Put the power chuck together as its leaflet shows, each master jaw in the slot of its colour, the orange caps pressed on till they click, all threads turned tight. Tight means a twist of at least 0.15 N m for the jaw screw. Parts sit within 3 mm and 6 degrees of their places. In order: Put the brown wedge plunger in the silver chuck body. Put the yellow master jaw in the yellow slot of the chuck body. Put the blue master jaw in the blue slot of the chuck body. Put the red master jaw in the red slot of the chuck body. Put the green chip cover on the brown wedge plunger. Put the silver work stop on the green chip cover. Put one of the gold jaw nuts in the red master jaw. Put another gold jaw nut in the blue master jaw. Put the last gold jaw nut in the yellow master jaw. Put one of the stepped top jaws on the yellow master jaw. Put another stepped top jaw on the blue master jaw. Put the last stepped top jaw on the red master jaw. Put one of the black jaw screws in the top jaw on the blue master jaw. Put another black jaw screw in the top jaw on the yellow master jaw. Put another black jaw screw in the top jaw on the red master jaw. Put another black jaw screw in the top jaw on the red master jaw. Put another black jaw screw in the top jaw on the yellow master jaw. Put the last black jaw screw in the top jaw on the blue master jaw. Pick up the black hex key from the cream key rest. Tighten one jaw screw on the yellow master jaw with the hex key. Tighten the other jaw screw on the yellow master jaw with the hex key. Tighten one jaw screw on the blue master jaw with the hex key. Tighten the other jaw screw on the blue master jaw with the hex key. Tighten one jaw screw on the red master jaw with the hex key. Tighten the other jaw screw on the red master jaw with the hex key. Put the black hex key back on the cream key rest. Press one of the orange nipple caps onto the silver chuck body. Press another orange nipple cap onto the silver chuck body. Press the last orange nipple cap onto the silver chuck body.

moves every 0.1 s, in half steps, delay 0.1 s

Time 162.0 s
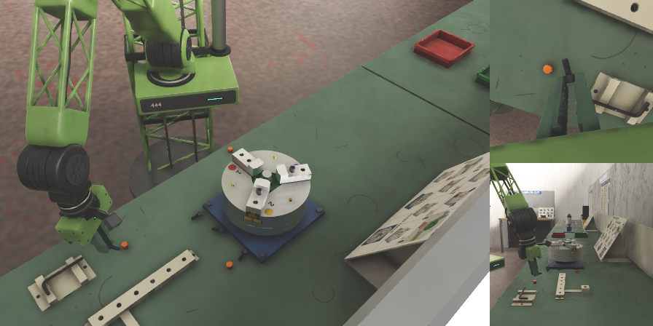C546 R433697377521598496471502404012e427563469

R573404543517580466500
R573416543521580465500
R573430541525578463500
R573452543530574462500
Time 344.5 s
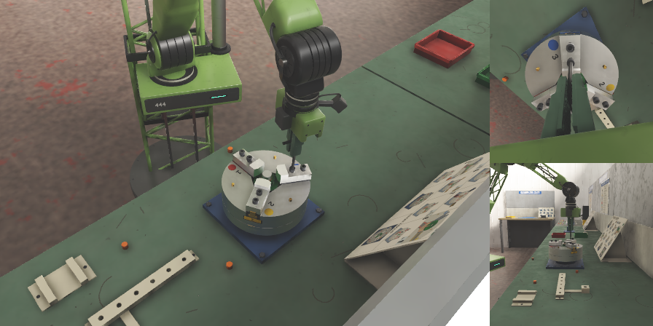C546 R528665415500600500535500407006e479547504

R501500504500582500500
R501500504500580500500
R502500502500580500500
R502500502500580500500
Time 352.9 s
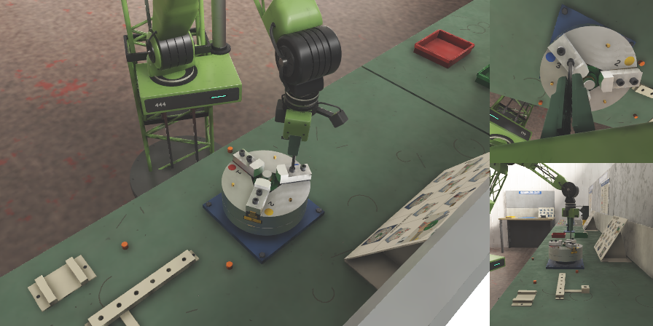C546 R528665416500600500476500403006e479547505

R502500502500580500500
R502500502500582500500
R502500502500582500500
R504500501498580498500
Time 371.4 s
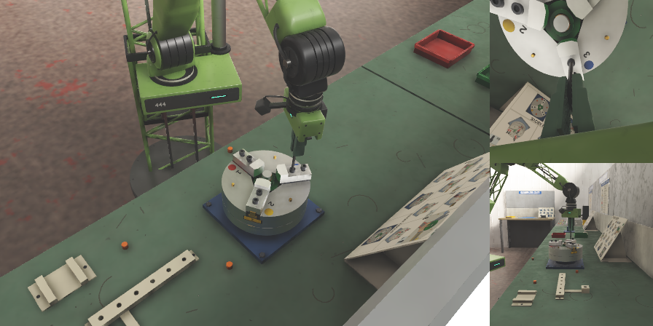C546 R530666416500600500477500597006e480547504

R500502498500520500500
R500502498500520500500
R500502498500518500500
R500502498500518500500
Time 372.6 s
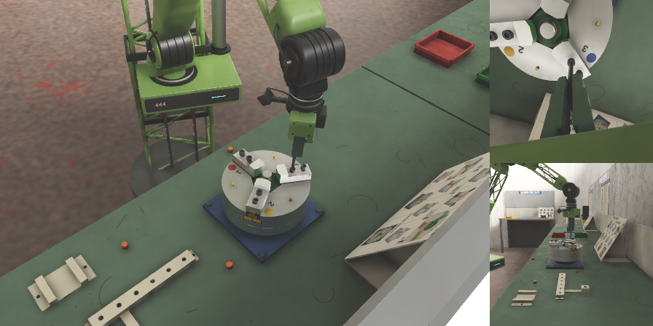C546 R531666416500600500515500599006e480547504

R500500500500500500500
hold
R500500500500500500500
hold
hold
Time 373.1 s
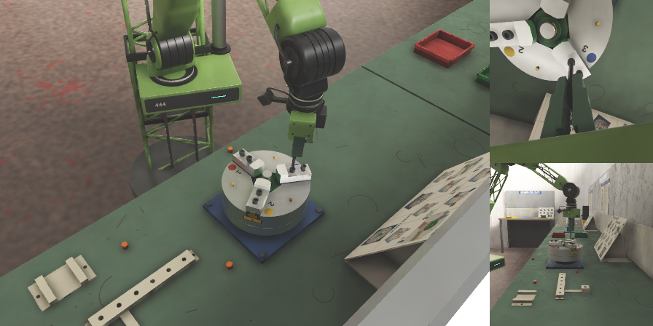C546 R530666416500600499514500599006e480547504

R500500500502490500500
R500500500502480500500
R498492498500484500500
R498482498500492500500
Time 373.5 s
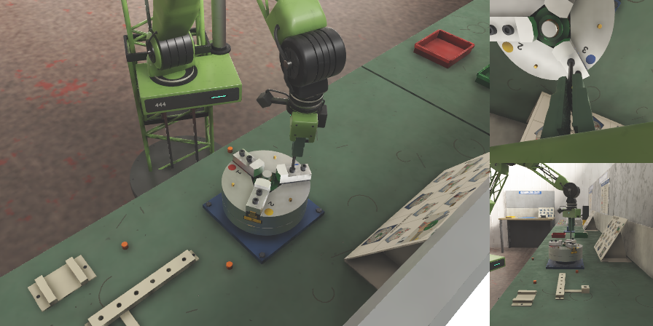C546 R531666416500600501505499600006e480547504

R500478500500482500500
R500482502498464500500
R500484502500442500500
R500482502500426500500
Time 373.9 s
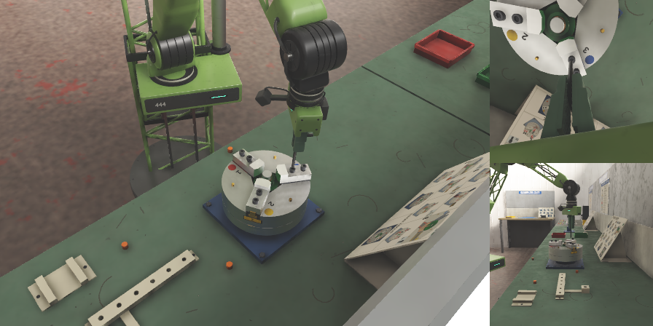C546 R530662416500600500486500599006e479546505

R504488501500418500500
R504494503500416500500
R504498501500416500500
R504500499500416500500
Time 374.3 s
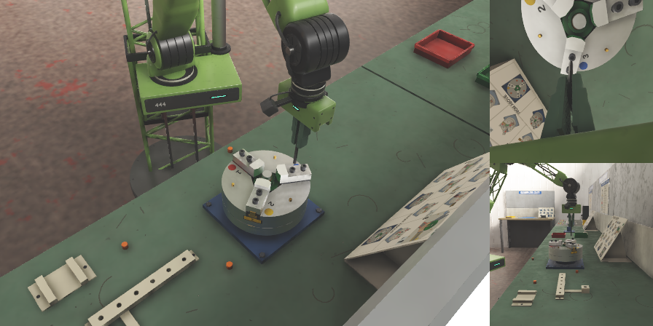C546 R531660416500600500431500573006e479546506

R504498501500416500500
R504498501500416500500
R502498500500416500500
R502498498500416500500
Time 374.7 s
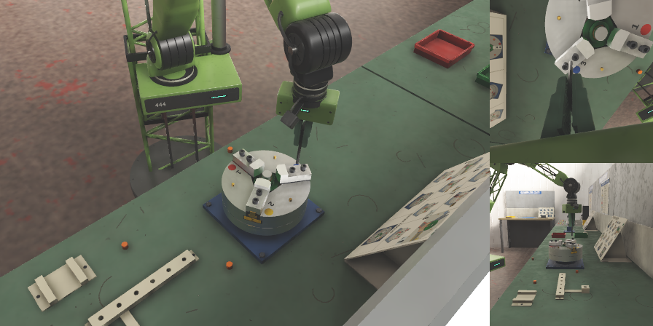C546 R532659416500600500402500519006e480546506

R504498499500416500500
R504498501500416500500
R502498502500416500500
R502500500500416500500
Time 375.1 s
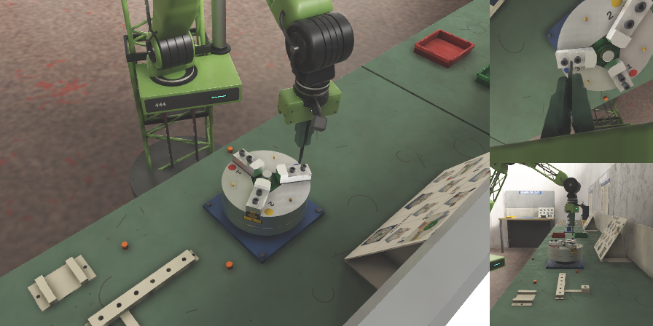C546 R533659416500600500410500457006e480546506

R504498501500416500500
R504498501500416500500
R502498500500418500500
R502498500500420500500
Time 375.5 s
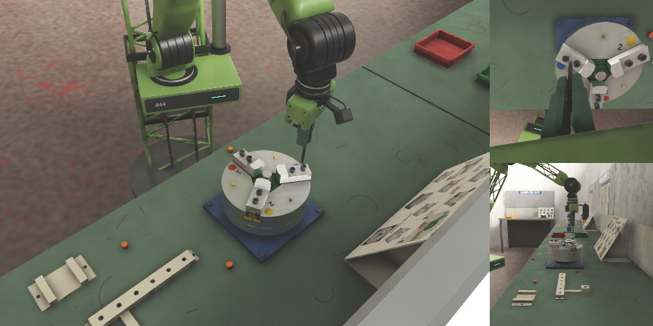C546 R533658416500600500452500412006e480546506

R504500501500420500500
R504498501500420500500
R502498500500418500500
R502498500500418500500
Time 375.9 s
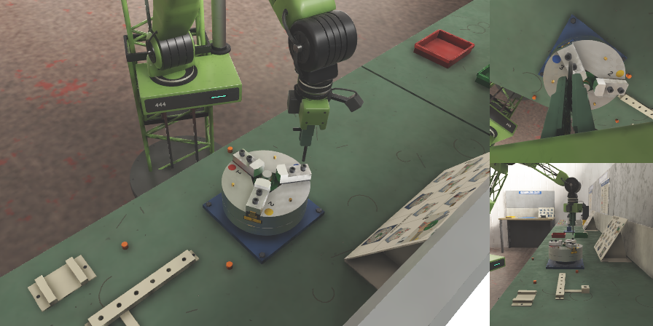C546 R534658416500600500509500400006e481546506

R504498501500418500500
R504500501500416500500
R504500501500418500500
R504498501500418500500
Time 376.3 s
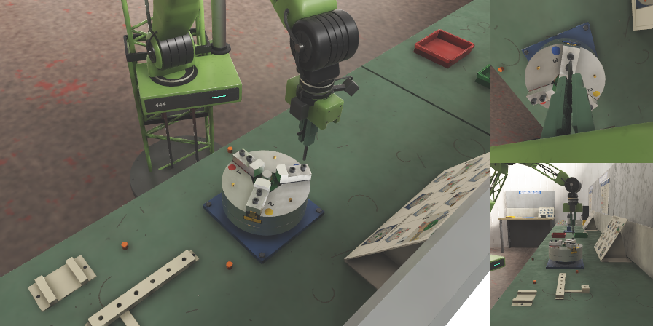C546 R534658416500600500566500424006e481546506

R504498501500418500500
R502498498500426500500
R502498498500446498500
R502498500500468498500
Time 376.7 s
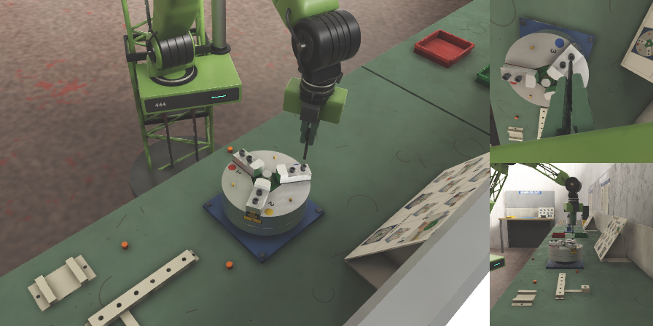C546 R535658416500600500596500471006e481546506

R500498500498484500500
R500500500
R500500500500498500500
hold
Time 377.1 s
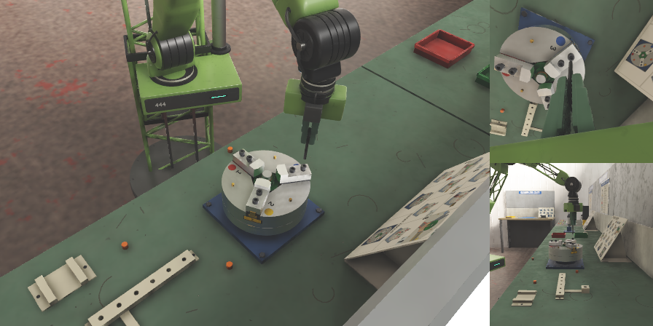C546 R535657416500600500598500481006e481546507

hold
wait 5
R500512502500520500500
R500522502500542502500
R500524500500550502500
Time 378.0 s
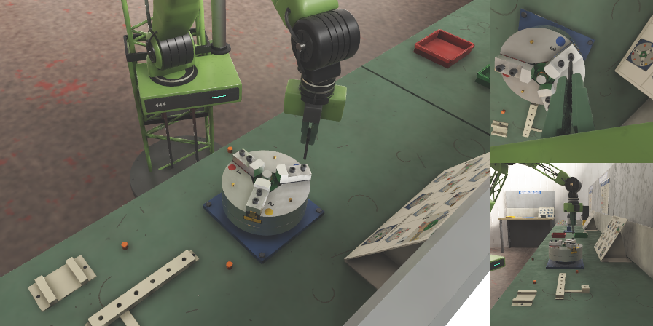C546 R535658416500600500597500476006e481546506

R500520500500546500500
R498516502500528500500
R500512500
R500510500
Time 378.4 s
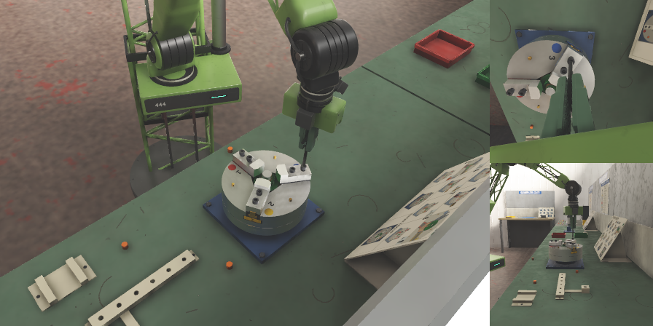C546 R535663416500600500585500448006e482547505

R500510500
R500508500
hold
hold
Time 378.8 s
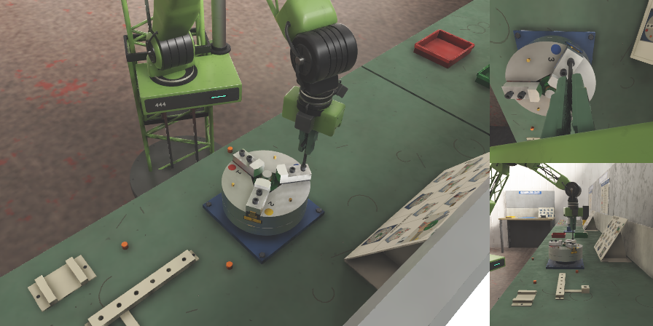C546 R535664416500600500585500448006e483548504

R500502502500534500500
R498500502500568500500
R497500504500580500500
R499500504502582498500
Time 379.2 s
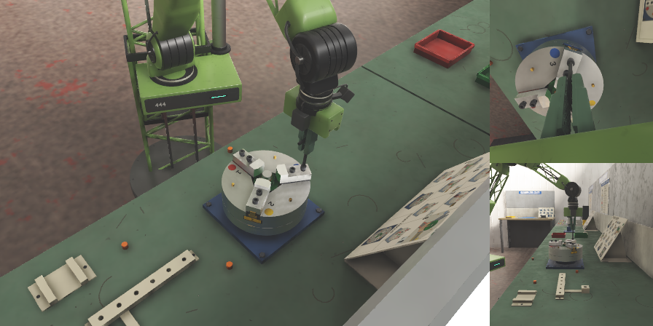C546 R535664417500600500565500424006e482547505

R499500504500582500500
R500500502500582500500
R499500504500580500500
R500500502502580498500
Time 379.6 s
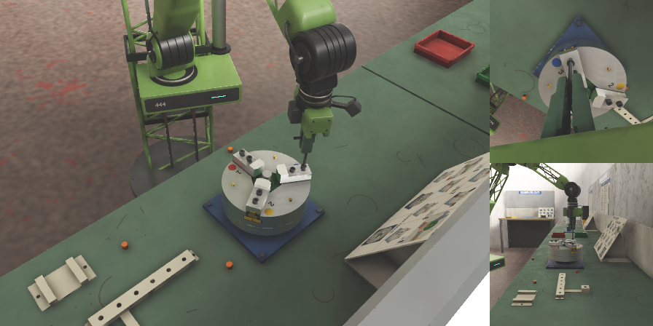C546 R535664417500600500509500400006e482547505

R502500502502582500500
R502500502500582500500
R502500502500582500500
R502500502500582500500
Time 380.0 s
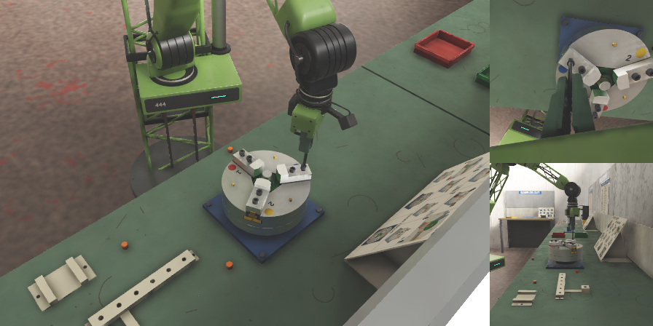C546 R535664418500600500451500413006e482547505

R504500503500580500500
R504500503500580500500
R504500501500582498500
R504500501500582500500
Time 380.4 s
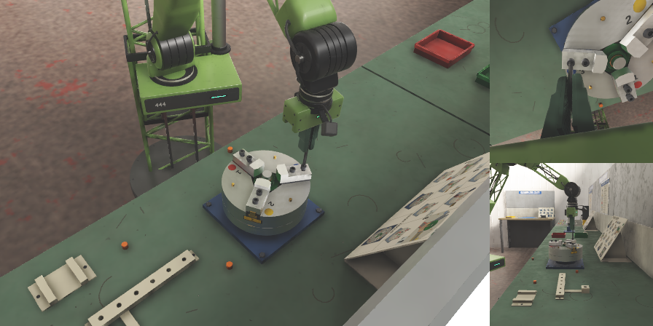C546 R535665418500600500410500456006e482547505

R504500501500582500500
R504500501500582500500
R502500498500580498500
R502500498498580498500
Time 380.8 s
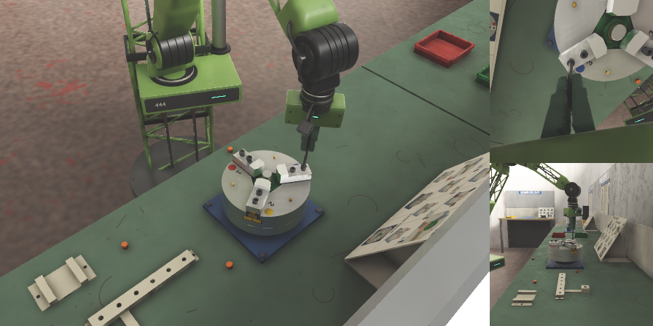C546 R536665418500600500401500516006e483547505

R502500498500582500500
R502500498500582500500
R503500496500582500500
R503500496498582500500
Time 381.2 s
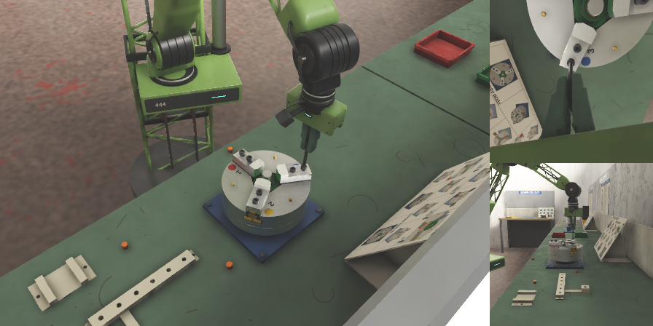C546 R536665418500600500428500569006e483547505

R501500496500580500500
R500500498500580500500
R501500496500582500500
R501500496498582502500
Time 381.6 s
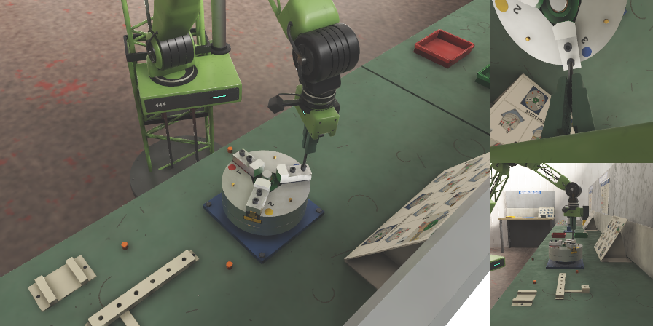C546 R537665417500600500480500598006e483548505

R498500498498582500500
R498500498498582500500
R498500498500582500500
R498500498502580500500
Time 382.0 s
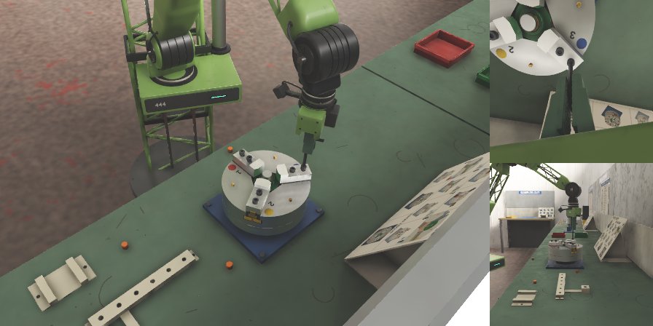C546 R537665417500600499540500592006e483548505

R498500498500574500500
R498498498
R500492500500504502500
R500488500500492500500
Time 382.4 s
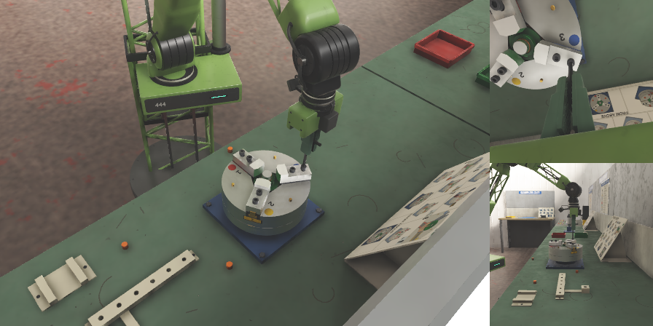C546 R536665416500600500573500569006e483548504

R500484500500490500500
R500492500500466500500
R502498502500436500500
R502500502500422500500
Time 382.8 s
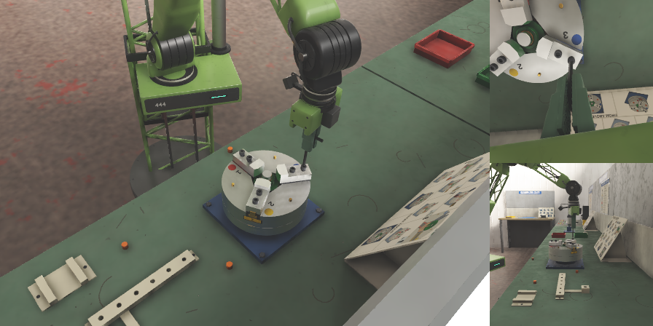C546 R536662417500600500558500582006e483547505

R502500502500420500500
R502500502500418500500
R501500504500418500500
R499500504500420500500
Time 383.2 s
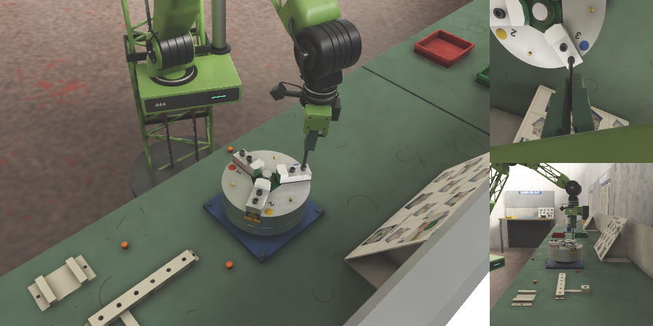C546 R537662417500600500501500600006e483547505

R500500502500420500500
R500498502500418500500
R500498502500418500500
R497500504500418500500
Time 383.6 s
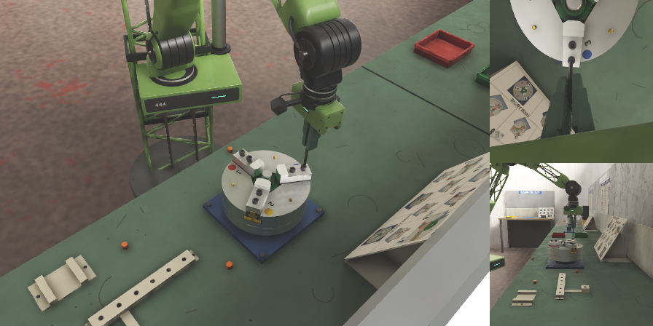C546 R537662418500600500444500583006e483547506

R498500502500420500500
R498500502500420500500
R498500502500418500500
R496500501500418500500
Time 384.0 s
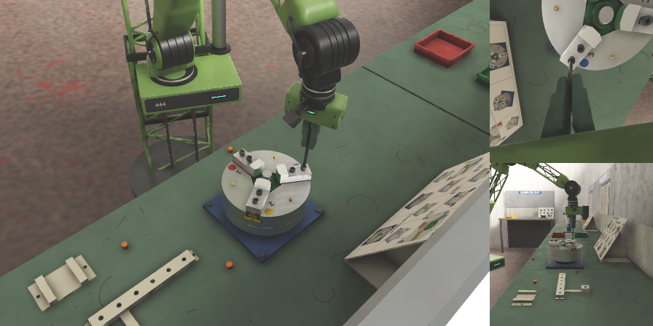C546 R536662418500600500407500536006e482547506

R496500501500418500500
R498500500500420500500
R498500500500420500500
R498500500500418502500
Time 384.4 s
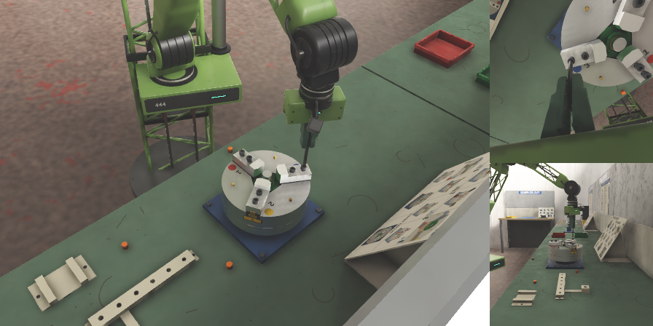C546 R536662418501600500403501477006e482546506

R496500499500418502500
R498500500500418500500
R498500498500418500500
R498498498500420500500
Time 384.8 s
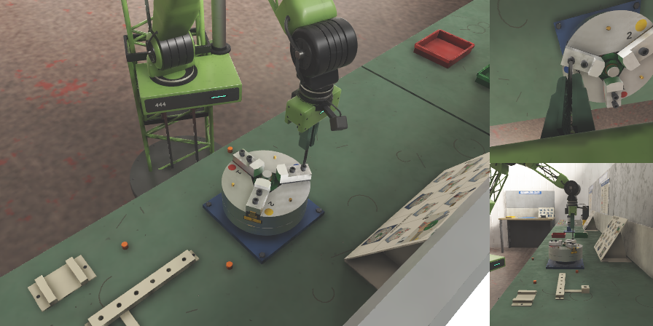C546 R535662418500600500434500425006e482547506

R498500498500420500500
R498500498500418500500
R498500498500418500500
R500500498500420500500
